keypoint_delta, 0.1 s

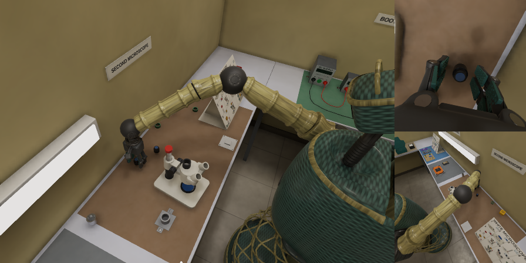R -236 977 713, 0 100 1, -91 -1 41, 60. Base. Camera 1020, 5 72 69, 100 -7 0

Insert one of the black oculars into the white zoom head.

R501500500463499516534499484 B500500500
